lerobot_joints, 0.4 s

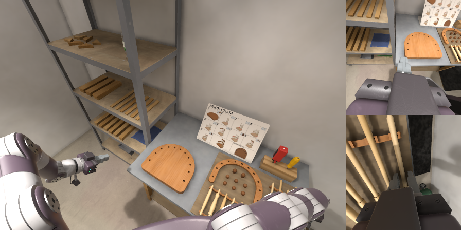R joints 83 106 1 27 -17 38 -25, 84 -739 813, -17 -18 -97, -68 -69 24, 25. L joints 28 45 25 94 -93 -54 18, 511 222 1074, 50 -65 -57, -81 -59 -3, 0. Torso joints 893. Base. Camera 22 -20 1774, 71 -16 -69, -22 -98 0
{"right_j1.pos": 83.2, "right_j2.pos": 105.7, "right_j3.pos": 1.1, "right_j4.pos": 27.4, "right_j5.pos": -17.5, "right_j6.pos": 38.1, "right_j7.pos": -25.3, "right_grip.pos": 27, "left_j1.pos": 28.0, "left_j2.pos": 44.5, "left_j3.pos": 25.2, "left_j4.pos": 93.5, "left_j5.pos": -92.6, "left_j6.pos": -54.0, "left_j7.pos": 18.3, "left_grip.pos": 0, "t1.pos": 892.7, "forward.pos": 0.0, "left.pos": 0.0, "turn_left.pos": 0.0}

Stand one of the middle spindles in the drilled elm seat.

{"right_j1.pos": 83.2, "right_j2.pos": 105.6, "right_j3.pos": 1.1, "right_j4.pos": 27.5, "right_j5.pos": -17.6, "right_j6.pos": 38.1, "right_j7.pos": -25.2, "right_grip.pos": 0, "left_j1.pos": 28.0, "left_j2.pos": 44.5, "left_j3.pos": 25.2, "left_j4.pos": 93.5, "left_j5.pos": -92.6, "left_j6.pos": -54.0, "left_j7.pos": 18.3, "left_grip.pos": 0, "t1.pos": 892.7, "forward.pos": 0.1, "left.pos": 0.0, "turn_left.pos": 0.0}
